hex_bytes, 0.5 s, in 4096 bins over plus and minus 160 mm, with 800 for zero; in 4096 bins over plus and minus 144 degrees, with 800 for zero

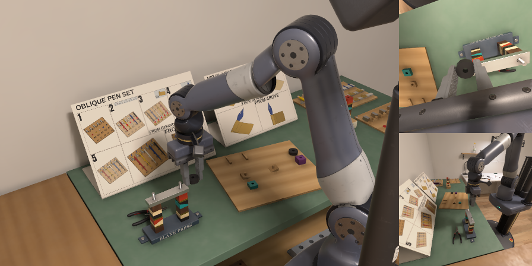R -50 708 934, 1 100 1, -84 1 -54, 30. Base. Camera 876, -2 52 85, 100 4 0

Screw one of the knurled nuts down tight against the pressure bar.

75DC5D739802803711FCE800800800
